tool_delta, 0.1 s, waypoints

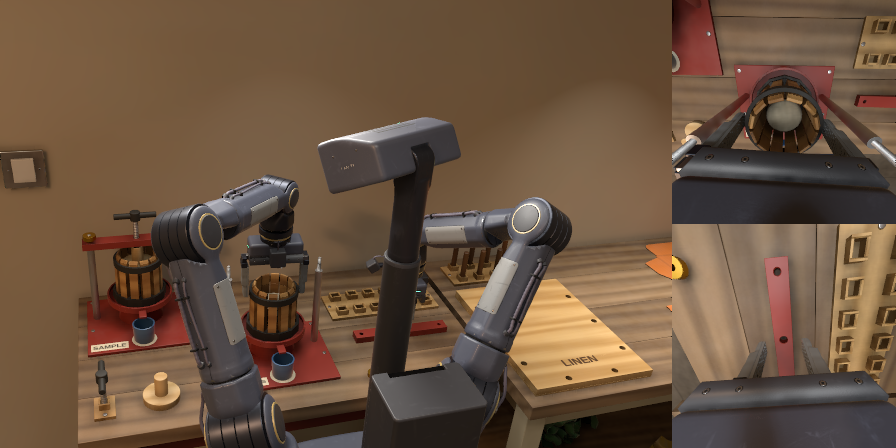R 223 939 1362, 0 100 0, -29 0 96, 50. L -73 828 1278, 0 100 0, 97 0 23, 110. Base. Camera 988, 3 46 89, 100 -7 0

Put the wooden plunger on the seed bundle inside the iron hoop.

R500500500500500498500 L500500490500500499500 B500500500
